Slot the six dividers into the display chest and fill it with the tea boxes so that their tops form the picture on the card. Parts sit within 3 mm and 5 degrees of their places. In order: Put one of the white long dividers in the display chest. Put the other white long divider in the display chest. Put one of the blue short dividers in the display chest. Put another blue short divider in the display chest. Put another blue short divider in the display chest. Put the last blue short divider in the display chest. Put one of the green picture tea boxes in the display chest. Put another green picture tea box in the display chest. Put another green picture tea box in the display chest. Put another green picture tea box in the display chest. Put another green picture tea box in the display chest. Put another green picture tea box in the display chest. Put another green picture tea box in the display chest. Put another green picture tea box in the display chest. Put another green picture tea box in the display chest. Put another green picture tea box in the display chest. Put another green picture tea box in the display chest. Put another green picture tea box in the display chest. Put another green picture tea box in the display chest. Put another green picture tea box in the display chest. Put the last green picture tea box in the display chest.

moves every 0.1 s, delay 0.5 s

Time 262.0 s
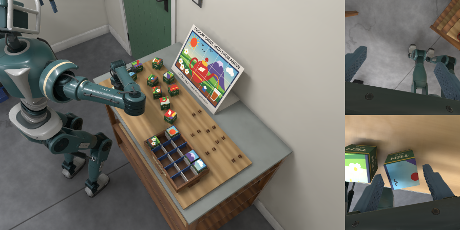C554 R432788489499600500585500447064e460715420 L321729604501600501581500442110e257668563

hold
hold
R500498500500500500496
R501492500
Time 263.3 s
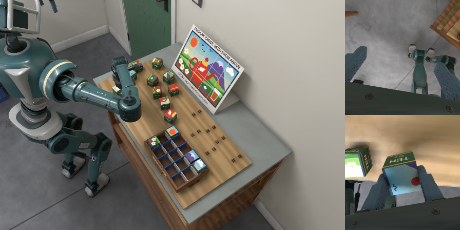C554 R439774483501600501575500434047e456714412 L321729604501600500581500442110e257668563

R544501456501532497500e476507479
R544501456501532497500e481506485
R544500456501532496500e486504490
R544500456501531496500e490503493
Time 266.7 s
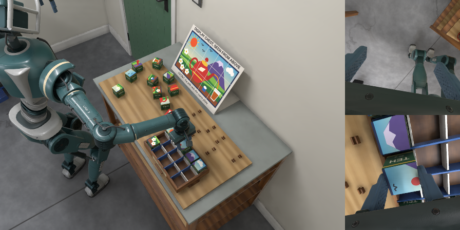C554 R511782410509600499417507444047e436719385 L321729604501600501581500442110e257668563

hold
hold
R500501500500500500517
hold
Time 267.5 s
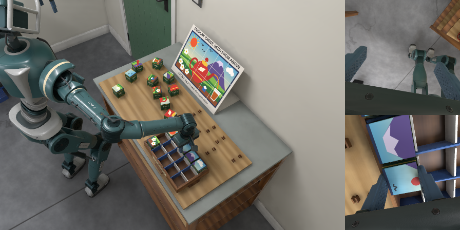C554 R513788410500600501417500444047e442718391 L321729604501600501581500442110e257668563

R500485500
R500480500
R499479502500499501500
R498486513500494501500
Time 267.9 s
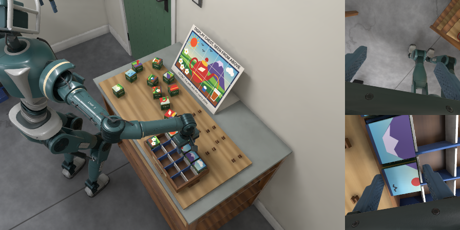C554 R513788410500600501417500444064e442718391 L321729604501600501581500442110e257668563

R496494527500489500500
R494498543500483500500
R492499555500478500500
R491500560500475500500
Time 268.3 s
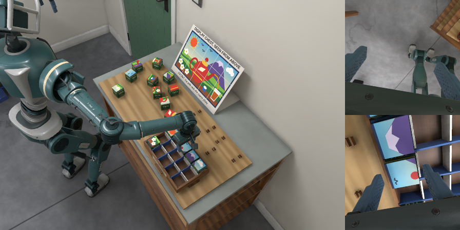C554 R513782410500600501417501444064e441719390 L321729604501600501581500442110e257668563

R491501560500475500500
R491500560500475500500
R490499561500475500500
R491499561501474500500
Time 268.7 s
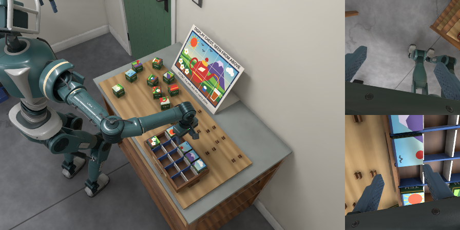C554 R511778421500600501426500432064e442718391 L321729604501600501581500442110e257668563

R491500560501475500500
R491501560500475500500
R491501560500475500500e516492542
R491503559501475500500e514491544
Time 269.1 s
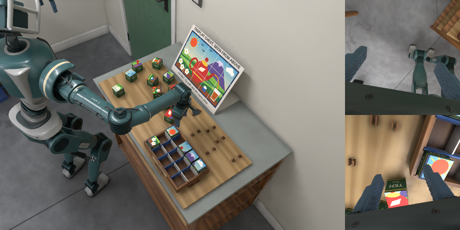C554 R507779447500600500456500410064e449715400 L321729604501600501581500442110e257668563

R491504559501476500500e512494547
R493506552500479500500
R494507542500482500500
R496505527501488500500
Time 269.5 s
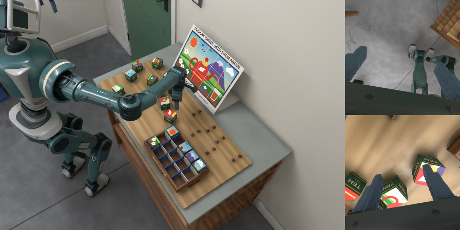C554 R503779473500600500494500400064e458712415 L321729604501600501581500442110e257668563

R498502514501494499500
R499501505
R500501501500500500500
hold
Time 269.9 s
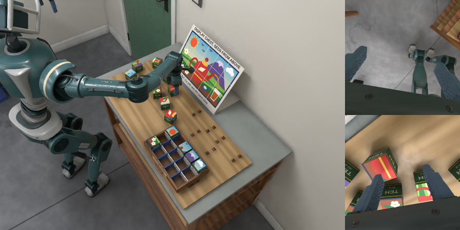C554 R499781498499600499529500404064e463710435 L321729604501600501581500442110e257668563

hold
R499506500
R499513500
R500516500
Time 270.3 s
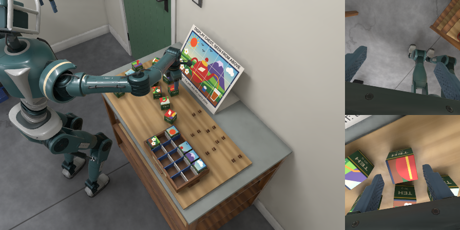C554 R498782506500600500540500408064e463710441 L321729604501600501581500442110e257668563

R500515500
R500511500501500500500
R500507500501500500479
hold
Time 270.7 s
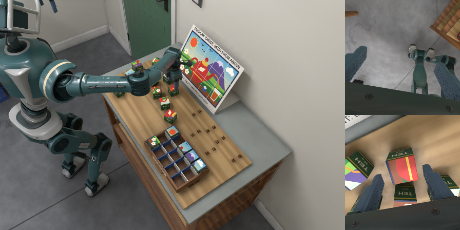C554 R498783506499600500540500408064e463711441 L321729604501600501581500442110e257668563

R500501500
hold
hold
hold
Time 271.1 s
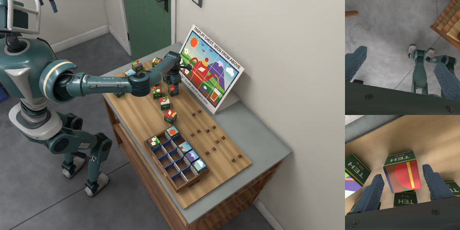C554 R498789506499600500540501408064e463713442 L321729604501600501581500442110e257668563

R500499500
R500491500
R500481499
R499466494499497500500
R499454486499493500500
R498454469499486501500
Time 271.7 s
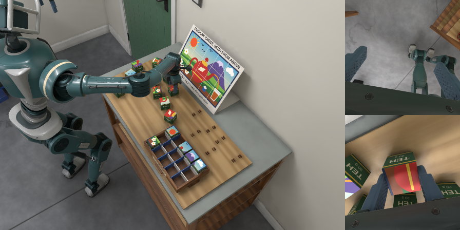C554 R498790506499600501540501408047e463713442 L321729604501600501581500442110e257668563

R496465452498479501500
R495480441497473501500
R495493437497471502500
R495500435497471503500
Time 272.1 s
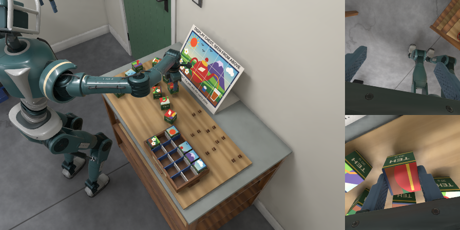C554 R498782505500600500541500409047e463711440 L321729604501600500581500442110e257668563

R495501435497470503500
R495500436498470502500
R495500436498471503500
R495501435497471503500e471519465
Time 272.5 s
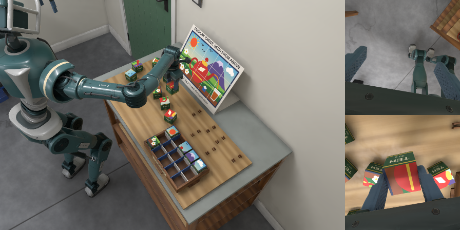C554 R496767487500600498566499425047e460708422 L321729604501600500581500442110e257668563

R495502435497471503500
R495504437498471504500
R495506436497471504500
R496509436497471504500
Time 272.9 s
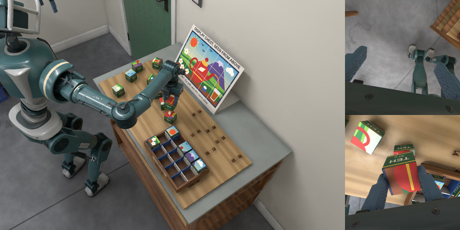C554 R494766459499600494592499460047e450714401 L321729604501600500581500442110e257668563

R496511438498471504500
R496512445498474504500
R497511454498479503500
R498508469499486502500
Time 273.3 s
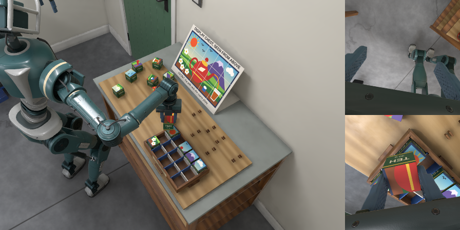C554 R492767431498600491600503502047e437722387 L321729604501600500581500442110e257668563

R499505484500492501500
R500502495
R500501499
hold
